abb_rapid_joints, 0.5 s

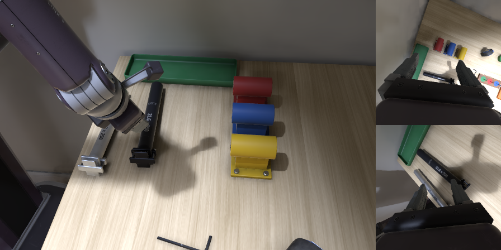R joints -16 28 51 80 -112 -37 -101, 400 34 921, -7 56 -83, 80 -46 -38, 60. L joints -3 14 2 112 -23 28 -140, 511 205 1167, 44 16 -88, 32 -95 -1, 94. Torso joints 785. Camera 651 -389 1407, -20 64 -74, 97 26 -4
T_ROB_R: MoveAbsJ [-15.5,27.9,50.7,80.1,-112.2,-37.0,-100.7], vmax, fine, tool0;
T_ROB_R: g_MoveTo 60.0;
T_ROB_L: MoveAbsJ [-3.1,14.2,2.1,111.7,-22.7,27.7,-140.2], vmax, fine, tool0;
T_ROB_L: g_MoveTo 94.0;
Set_torso [785.1];

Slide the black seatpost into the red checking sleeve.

T_ROB_R: MoveAbsJ [-25.7,35.4,50.7,67.2,-121.4,-33.2,-122.3], vmax, fine, tool0;
T_ROB_L: MoveAbsJ [-3.1,14.2,2.1,111.8,-22.6,27.6,-140.3], vmax, fine, tool0;
